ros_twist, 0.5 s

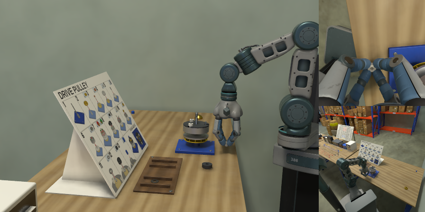R 295 -245 52, 0 0 -100, -45 -89 0, 13, tips 0 -16 157, 17 0 157, 0 15 158, -15 0 158. Base. Camera 1599 252 473, -83 -51 -21, -52 85 1

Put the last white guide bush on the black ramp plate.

twist: {linear: {x: -0.032, y: -0.011, z: 0.057}, angular: {x: 0.00, y: 0.00, z: 0.03}}
gripper: {position: 0.000}
thumb: {thumb_x: 0.000, thumb_y: 0.000, thumb_z: 0.000}
index: {index_x: 0.000, index_y: 0.000, index_z: 0.000}
middle: {middle_x: 0.000, middle_y: 0.000, middle_z: 0.000}
ring: {ring_x: -0.002, ring_y: 0.000, ring_z: 0.001}
cmd_vel: {linear: {x: 0.000, y: 0.000}, angular: {z: 0.000}}
